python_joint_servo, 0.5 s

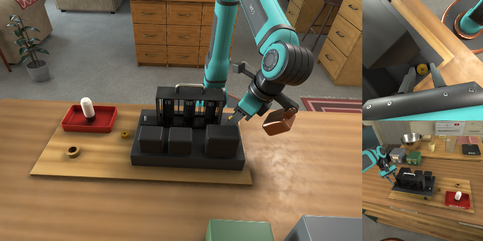R joints -17 -2 106 -18 91 -50, 575 88 81, -14 -36 -92, -94 35 0, 35. Base. Camera 1117 36 547, -72 -14 -68, -21 98 2
arm.servo_j([-0.299, -0.035, 1.846, -0.309, 1.580, -0.875])
arm.gripper.move(0.035)
base.move(0.000, 0.000, 0.000)

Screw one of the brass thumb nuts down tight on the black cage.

arm.servo_j([-0.309, -0.207, 2.011, -0.369, 1.146, -2.000])
